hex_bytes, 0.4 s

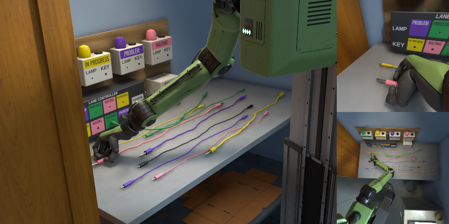R -257 630 1213, -35 85 -38, -73 0 68, 10, tips 17 29 106, 18 65 107, 6 43 74, -10 41 65. Base. Camera 1455, -2 36 93, 100 6 0

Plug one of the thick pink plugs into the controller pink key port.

7CF803853800800800DE1800800800800800800800800800800800800800800800
